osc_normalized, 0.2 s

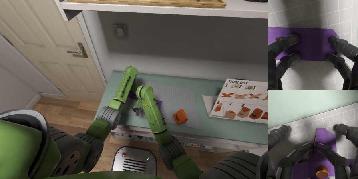R 408 -3 833, 0 0 -100, 32 95 0, 82, tips 18 -49 147, 18 49 147, -18 7 146, -18 -7 145. L 562 100 821, 1 0 -100, 31 95 0, 50, tips 18 33 146, 18 -33 147, -18 -33 147, -18 33 147. Base. Camera 104 11 1523, 58 9 -81, 15 -99 0

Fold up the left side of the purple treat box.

[0.033, -0.010, 0.062, 0.000, 0.000, 0.000, -0.29, 0.000, 0.000, 0.000, 0.000, 0.000, 0.000, 0.000, 0.000, 0.000, 0.000, 0.000, 0.000, 0.000, 0.000, 0.000, 0.000, 0.000, 0.000, 0.15, 0.000, 0.000, 0.000, 0.000, 0.000, 0.000, 0.000, 0.000, 0.000, 0.000, 0.000, 0.000, 0.000, 0.000, 0.000]
